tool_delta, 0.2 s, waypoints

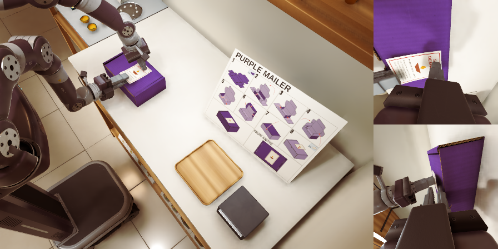R -258 826 687, 74 21 64, -16 98 -13, 12. L -189 828 754, 14 99 6, 89 -15 44, 0. Base. Camera 917, -1 87 49, 100 1 0

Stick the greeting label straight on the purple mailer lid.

R501498499500500500501 L501499503500500500500 B500500500
